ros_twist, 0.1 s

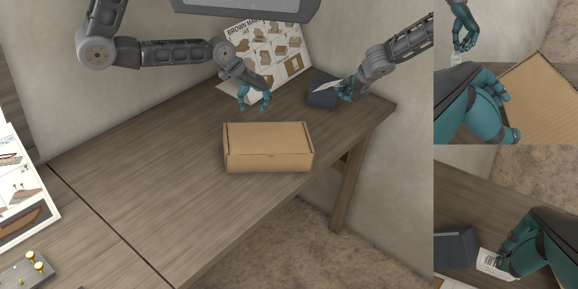R 316 -314 190, 73 56 -40, -25 -32 -91, 0, tips 16 39 124, 22 49 125, 5 49 125, -12 47 122. L 161 -28 172, 1 1 -100, -22 98 0, 45, tips 15 -16 124, 21 -76 125, 5 -76 125, -12 -77 122. Base. Camera -967 -103 966, 75 13 -65, 17 -98 1

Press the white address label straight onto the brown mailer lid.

right_twist: {linear: {x: -0.198, y: 0.113, z: 0.013}, angular: {x: -0.06, y: 0.04, z: -0.58}}
right_gripper: {position: 0.000}
right_thumb: {thumb_x: 0.000, thumb_y: 0.000, thumb_z: 0.000}
right_index: {index_x: 0.000, index_y: 0.000, index_z: 0.000}
right_middle: {middle_x: 0.000, middle_y: 0.000, middle_z: 0.000}
right_ring: {ring_x: 0.000, ring_y: 0.000, ring_z: 0.000}
left_twist: {linear: {x: 0.000, y: 0.000, z: 0.000}, angular: {x: 0.00, y: 0.00, z: 0.00}}
left_gripper: {position: 0.026}
left_thumb: {thumb_x: 0.005, thumb_y: -0.027, thumb_z: -0.005}
left_index: {index_x: 0.000, index_y: 0.016, index_z: 0.000}
left_middle: {middle_x: 0.000, middle_y: 0.010, middle_z: 0.000}
left_ring: {ring_x: 0.000, ring_y: 0.000, ring_z: 0.000}
cmd_vel: {linear: {x: 0.000, y: 0.000}, angular: {z: 0.00}}
